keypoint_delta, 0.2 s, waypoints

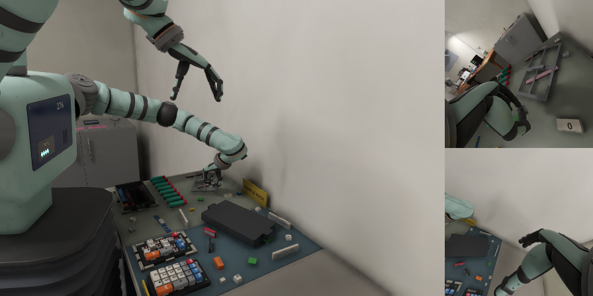R -59 72 614, 0 100 0, 99 0 12, 81, tips 13 -10 103, 18 89 104, 3 90 105. L -30 446 927, 0 100 1, 85 0 -52, 5, tips 15 -26 90, 15 -50 92, 6 -37 55. Base. Camera 1297, 1 30 95, 100 -2 0

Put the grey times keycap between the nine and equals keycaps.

R500500500500500499500500499 L490488466496500504502500495t500496499i501503499m500500500 B500500500
